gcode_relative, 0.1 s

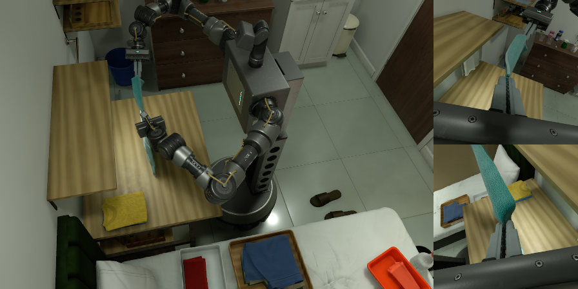R 550 -218 1237, 22 76 -61, 96 -28 0, 4. L 567 69 1273, 15 -92 -37, -99 -16 -1, 3. Base. Camera 599 1028 2429, -20 -53 -82, -95 29 5

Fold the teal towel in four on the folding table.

T1 G91 G1 X-10.8 Y0.7 Z-6.7 A0.1 B0.0 C0.7 S1.8
T2 G91 G1 X-10.8 Y0.6 Z-6.1 A0.0 B0.0 C-0.3 S0.6
